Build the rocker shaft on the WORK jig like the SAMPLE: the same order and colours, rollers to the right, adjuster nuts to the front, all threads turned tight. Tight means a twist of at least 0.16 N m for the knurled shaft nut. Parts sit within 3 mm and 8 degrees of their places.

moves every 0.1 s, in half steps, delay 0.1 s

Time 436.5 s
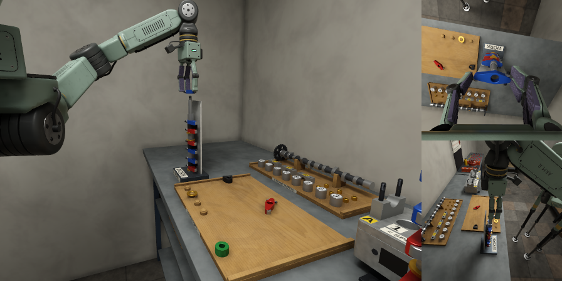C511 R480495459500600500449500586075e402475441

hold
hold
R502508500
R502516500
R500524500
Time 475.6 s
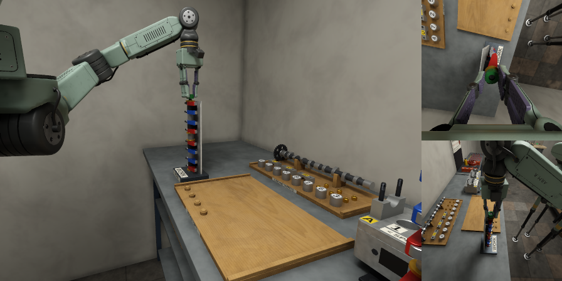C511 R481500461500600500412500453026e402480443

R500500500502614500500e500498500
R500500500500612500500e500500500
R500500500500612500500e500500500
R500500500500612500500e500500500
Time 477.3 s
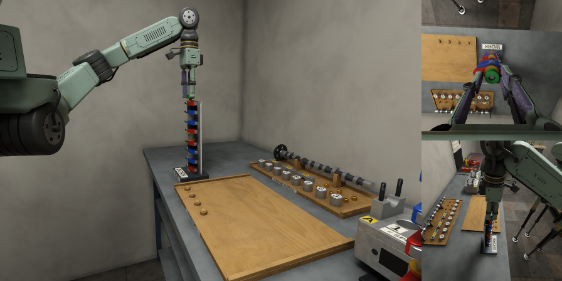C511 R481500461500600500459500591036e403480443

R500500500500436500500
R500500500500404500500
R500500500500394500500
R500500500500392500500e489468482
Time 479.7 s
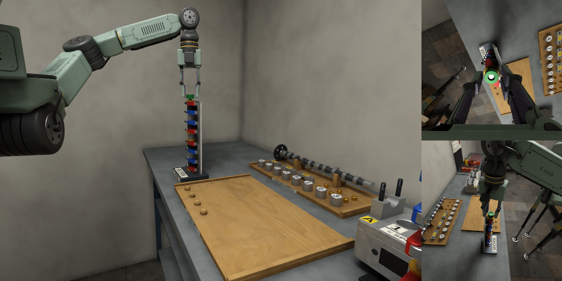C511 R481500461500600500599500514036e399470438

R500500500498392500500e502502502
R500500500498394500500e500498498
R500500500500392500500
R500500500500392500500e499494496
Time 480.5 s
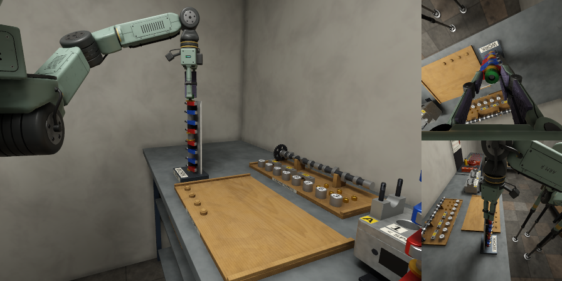C511 R481500461500600500498500600036e399467436

hold
hold
R500500500500500500491
hold
hold
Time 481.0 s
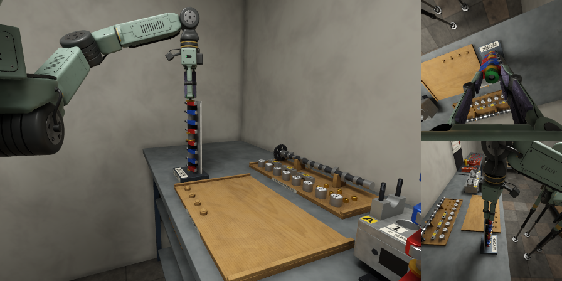C511 R481500461500600500496500600034e399467436

hold
R500500500500524500494
R500500500500566500500
R500500500500596500500
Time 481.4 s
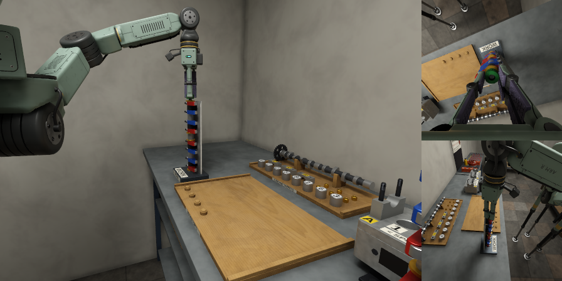C511 R481500461500600500502500600027e399468436

R500500500500606500500
R500500500500606500500
R500500500500608500500
R500500500500606500500
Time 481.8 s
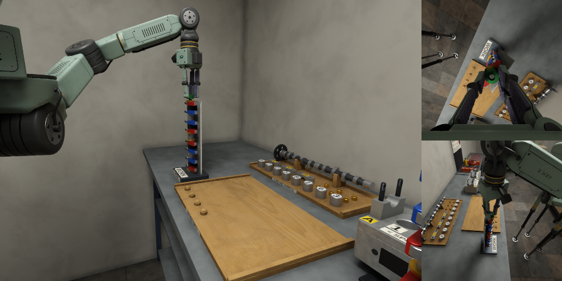C511 R481500461500600500569500572026e400474440

R500500500500608500500e511532518
R500498500500606500500
R500498500500610500500e505514507
R500498500500608500500e502502500
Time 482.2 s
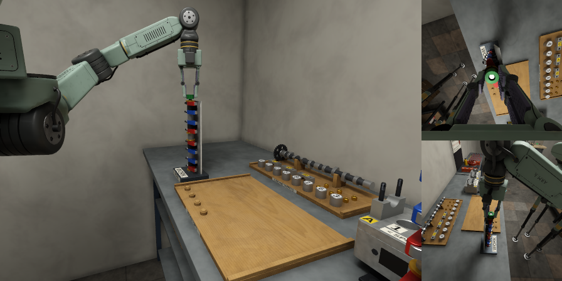C511 R481500461500600500600500503026e402480443

R500498500500608500500e498498498
R500498500500608500500e498498498
R500498500500606500500e500500500
R500498500500608500500e500500500
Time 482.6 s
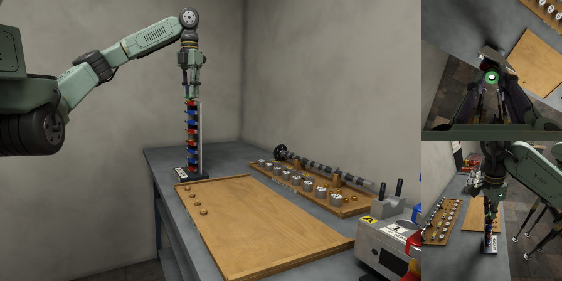C511 R481500461500600500573500432026e402480443

R500498500500608500500e500498500
R500498500500610500500e498496498
R500498498500608500500e502500500
R500498500500608500500e500500500
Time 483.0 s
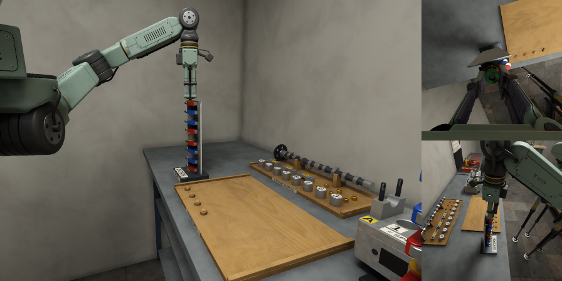C511 R481500461500600500503500400026e402480443

R500498500500606500500e500498500
R500498500500608500500e500498498
R500498500500608500500e498498498
R500498500500608500500e500500500
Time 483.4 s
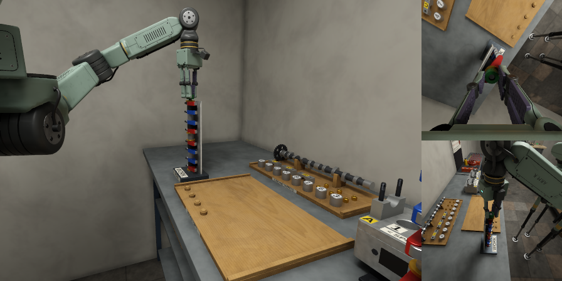C511 R481500461500600500431500427026e402480443

R500498500500606500500e502500500
R500498500500608500500e502500500
R500498500500606500500e500496498
R500498500500610500500e500498500
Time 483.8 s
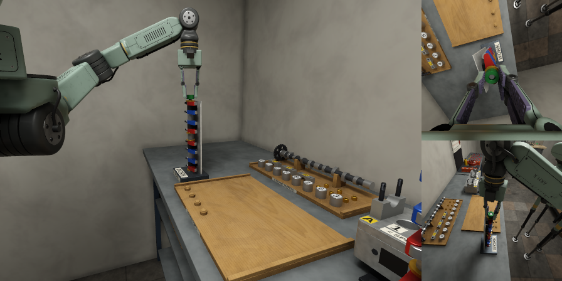C511 R481500461500600500400500497026e402480443

R500496500500608500500e502500500
R500496500500606500500e502500500
R500496500500606500500e500498498
R500496500500584500500
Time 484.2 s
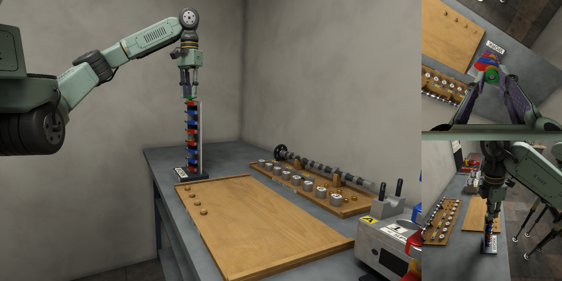C511 R481500461500600500428500569026e402480443

R500496500500544500500
hold
hold
R500496500500498500510
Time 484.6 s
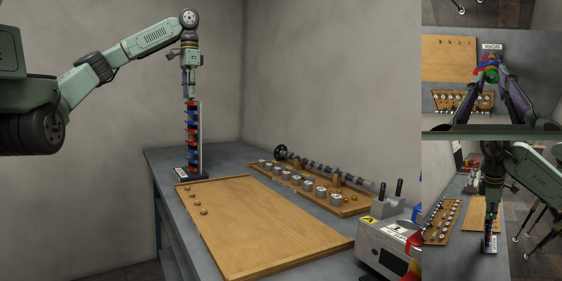C511 R481500461500600500459500591026e403481444

hold
hold
hold
R500502500500494500500
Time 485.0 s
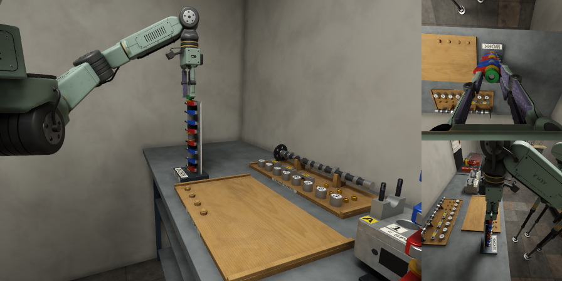C511 R481500461500600500459500591036e403480443

R500502500500456500500e493486493
R500500500500416500500
R498498500500396500500
R500500500500394500500
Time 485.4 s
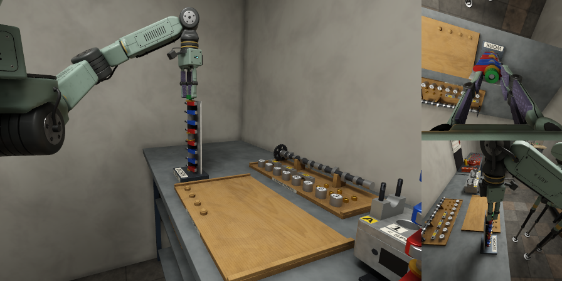C511 R481500461500600500433500574036e402478442

R500500500500392500500
R500500500500394500500e489466480
R500500500500392500500e492478486
R500500500500392500500e499494496
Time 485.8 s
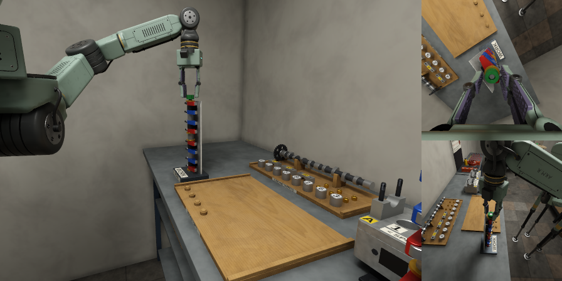C511 R481500461500600500400500505036e400472439

R500500500500392500500e500504502
R500500500500392500500e498500500
R500500500500392500500e498502500
R500500500500392500500e498500498
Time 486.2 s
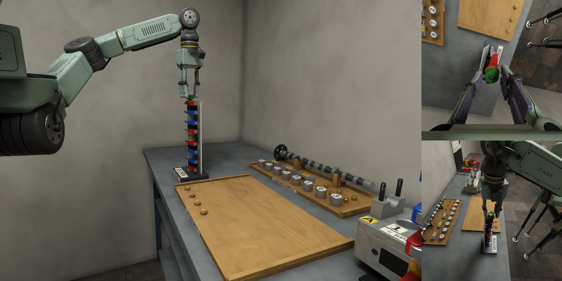C511 R481500461500600500426500433036e400471438

R500500500500394500500e497494495
R500500500500392500500e498496498
R500500500500394500500e498498500
R500500500500394500500e500502502
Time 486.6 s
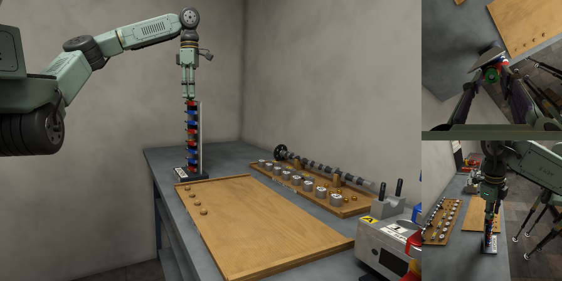C511 R481500461500600500495500400036e399470438

R500500500500390500500e498498498
R500500500500390500500e500502500
R500500500500390500500e500498498
R500500500500392500500e500502502
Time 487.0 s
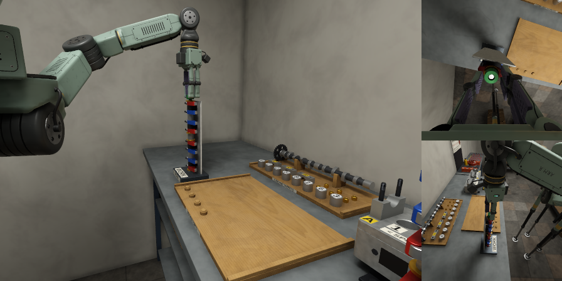C511 R481500461500600500567500426036e399470438

R498500500500394500500e500500500
R500500500500392500500e500502502
R500500500500392500500e500498498
R500500500500394500500e500500500
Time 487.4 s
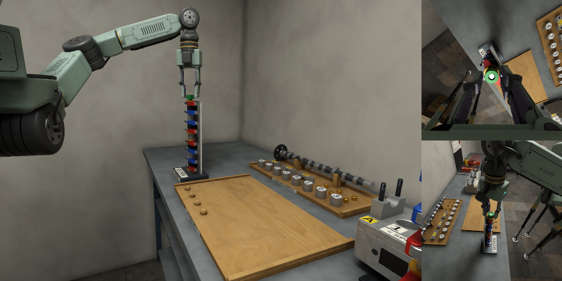C511 R481500461500600500600500495036e399470438

R500500500500394500500e500500500
R500500500500394500500e502502502
R500500500500394500500
R500500500498390500500e499492496
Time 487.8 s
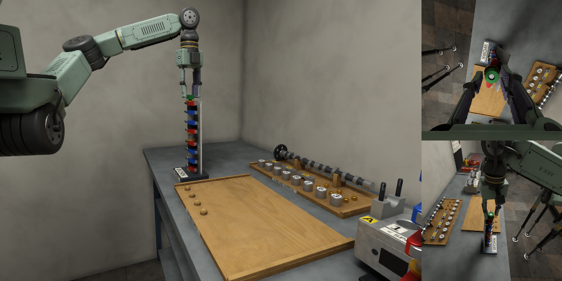C511 R481500461500600500575500567036e399470438

R500498500500392500500e498496498
R500500500500400500500
R500500500500436500500
R500500500500474500500
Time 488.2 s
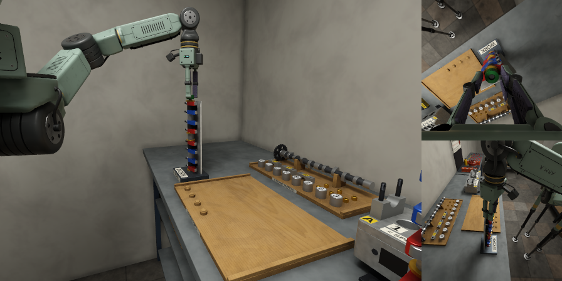C511 R481500461500600500507500600036e399468436

hold
hold
R500498500500502500490
hold
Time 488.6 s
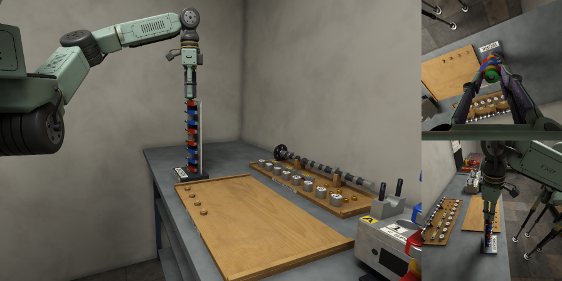C511 R481500461500600500496500600036e399467436

R500500500
hold
R500500500500506500495
R500500500500542500500
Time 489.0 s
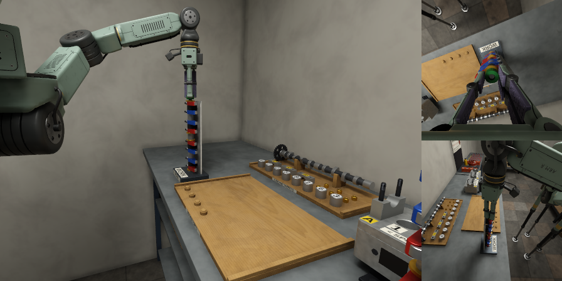C511 R481500461500600500497500600027e399467436

R500500500500584500500
R500500500500606500500
R500500500500608500500
R500500500500608500500e510538522
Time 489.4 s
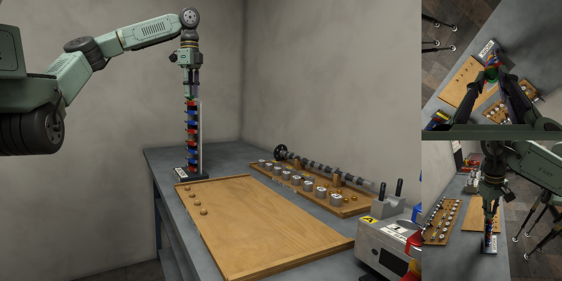C511 R481500461500600500553500585026e400471438

R500500500500608500500
R500500500498610500500
R500500500498610500500
R500500500500608500500e505516507
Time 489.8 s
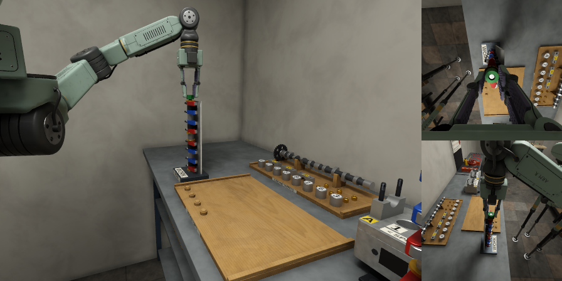C511 R481500461500600500597500522026e402478442

R500500500500608500500e502504502
R500500500500608500500e500500500
R500500500500610500500e500500500
R500500500500608500500e500500500
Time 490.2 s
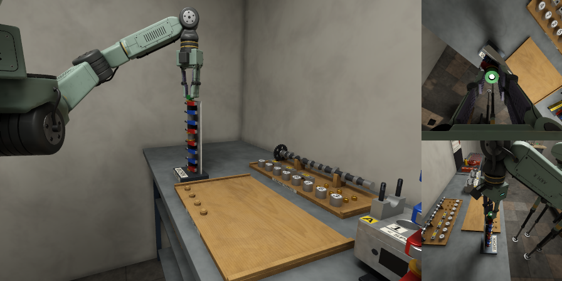C511 R481500461500600500585500447026e402480443

R500500500500608500500e500500500
R500500500500608500500e500500500
R500500500500608500500e500500500
R500500500500608500500e500500500
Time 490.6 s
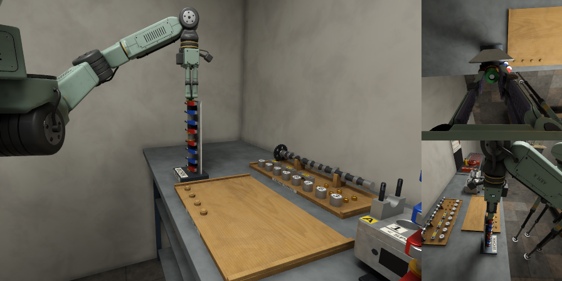C511 R481500461500600500522500402026e402480443

R500498500500608500500e500500500
R500498500500608500500e500498500
R500498500500610500500e500498500
R500498500500608500500e500500500
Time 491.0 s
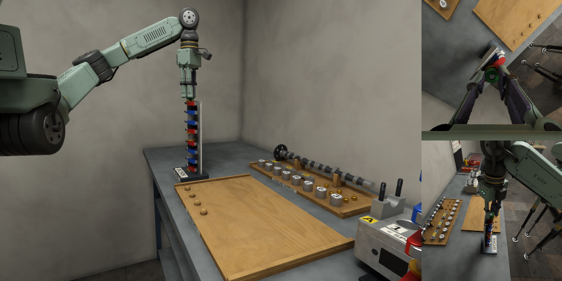C511 R481500461500600500447500415026e402480443

R500498500500608500500e500498498
R500498500500610500500e500500498
R500498500500608500500e500500500
R500498500500610500500e500500500
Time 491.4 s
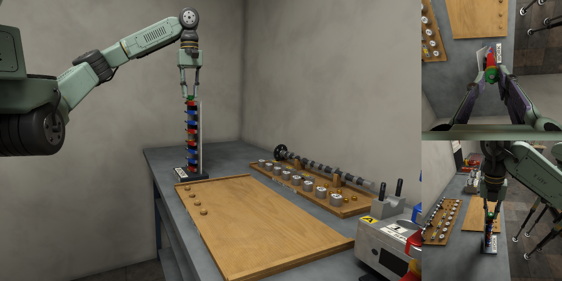C511 R481500461500600500402500478026e402480443

R500498500500606500500e500498500
R500498500500606500500e500496498
R500498500500610500500e500500500
R500498500500608500500e502502500
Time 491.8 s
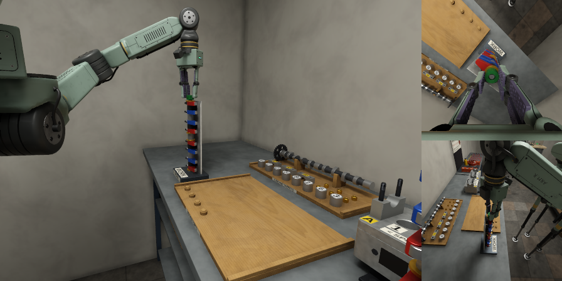C511 R481500461500600500416500554026e402480443

R500498500500600500500e500500500
R500498500500564500500
hold
hold
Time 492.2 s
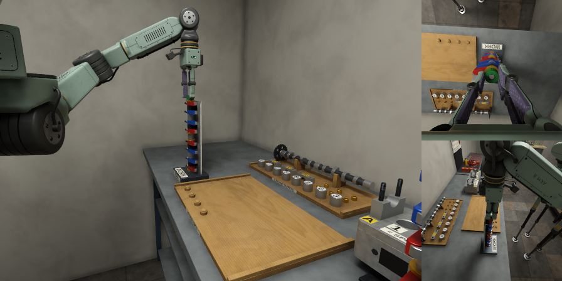C511 R481500461500600500459500591026e402480443

hold
R500498500500500500510
hold
R500498500
hold
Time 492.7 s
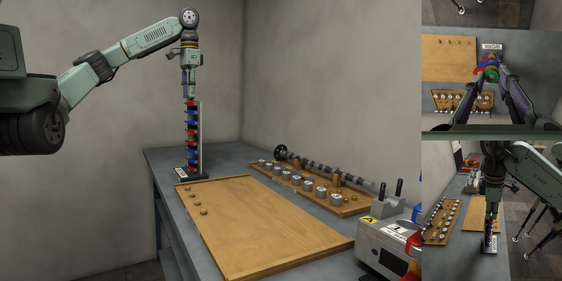C511 R481500461500600500459500591032e403480443

R500500500500476500500
R500500500500432500500
R500500500500402500500
R500500500500390500500e487468481
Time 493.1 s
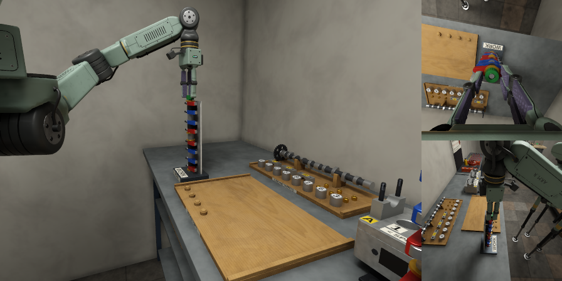C511 R481500461500600500440500580036e402479443

R500500500500390500500
R498500500500392500500
R500500500500388500500
R500500500500388500500e496488491
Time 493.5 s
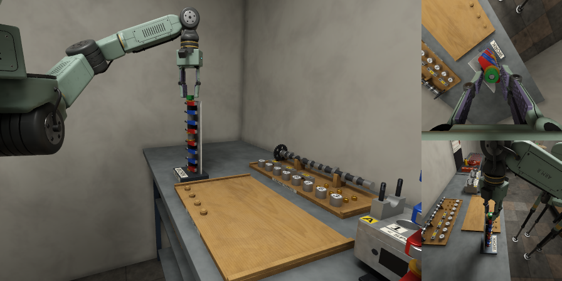C511 R481500461500600500401500514036e400472439

R500498500500392498500e496496497
R500500500500392500500e498504502
R500500500500388500500
R500500500500388500500e500502502
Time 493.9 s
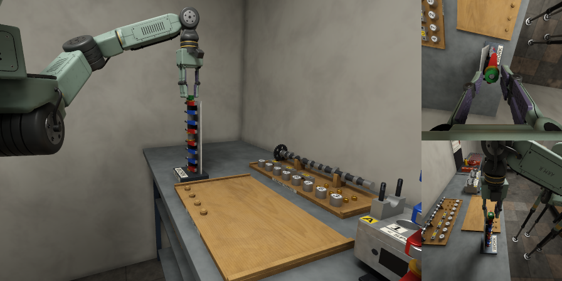C511 R481500461500600500422500438036e399470438

R498500500500416500500
R500502500500456500500
hold
hold
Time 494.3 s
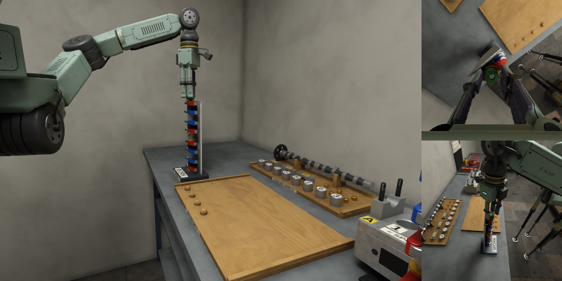C511 R481500461500600500470500405036e399470438

R500498500500500500490
hold
hold
hold
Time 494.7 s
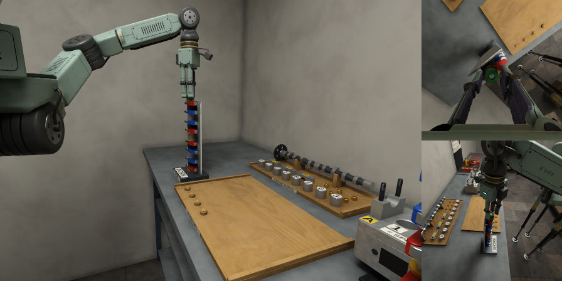C511 R481500461500600500471500404032e399470437

R500500500500508500496
R500500500500546500500
R500500500500586500495
R500500500500608500500
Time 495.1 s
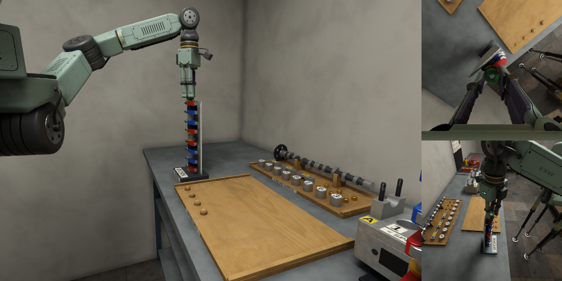C511 R481500461500600500459500409026e399471438

R500500500500610500500
R500500500500608500500
R500500500500610500500
R500500500500612500500e506518509
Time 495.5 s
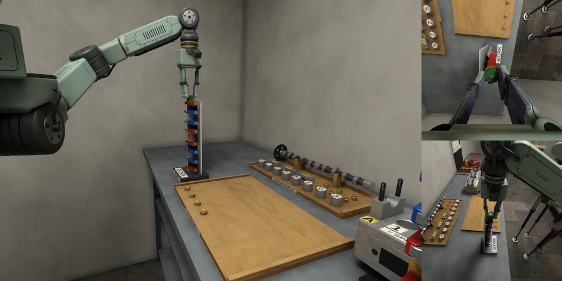C511 R481500461500600500406500465026e401477442

R500500500500612500500e504506503
R500500500500612500500e502500500
R500500500500612500500e502500500
R500500500500612500500e500500500
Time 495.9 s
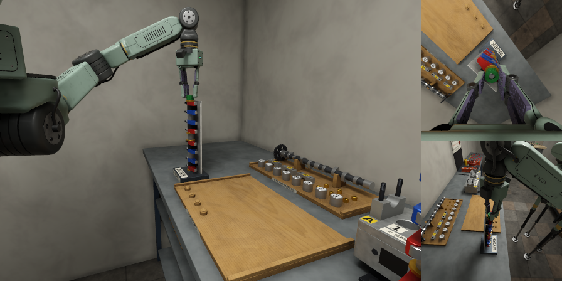C511 R481500461500600500409500542027e402480443

R500500500500604500500e500500500
R500500500500570500500
hold
hold
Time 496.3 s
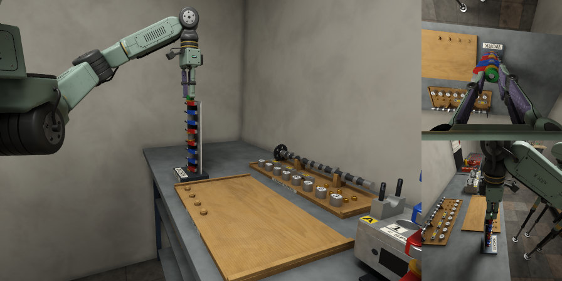C511 R481500461500600500457500590026e402480443

hold
R500500500500500500512
hold
hold
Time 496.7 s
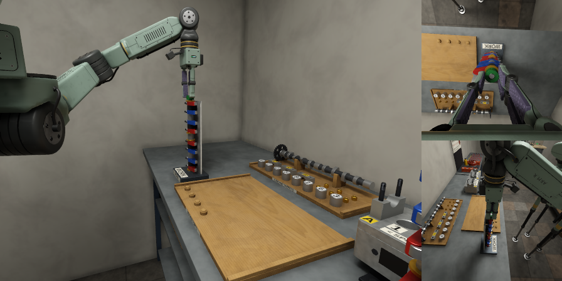C511 R481500461500600500459500591027e403480443

hold
hold
hold
R498490500500496500500
R496470499500490500500e499470484
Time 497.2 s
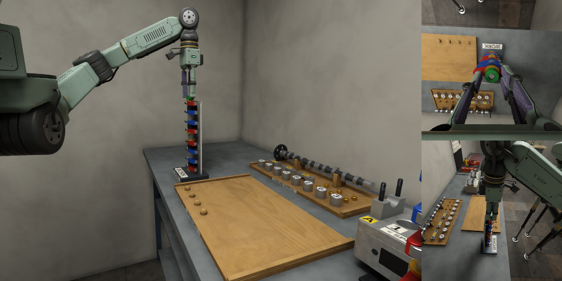C511 R481500461500600500459500591038e403480443

R475462489500480500500e478460478
R442468473500468500500
R413484464500464500500
R402494460500462500500
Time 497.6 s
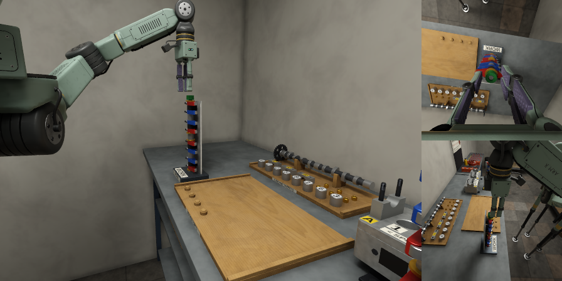C511 R475494458500600500446500584038e397474440

R415498464500466500500
R436500472498474502500
R458500482498482502500
R483500493
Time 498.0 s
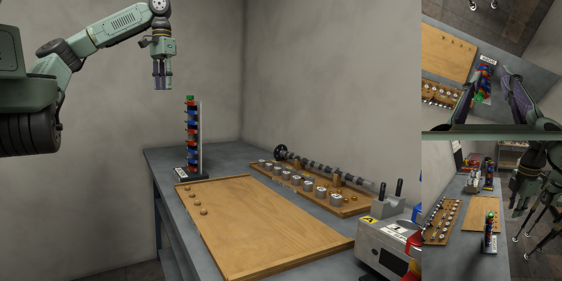C511 R458493451500600501428500569038e379473435

hold
R500502500
hold
hold
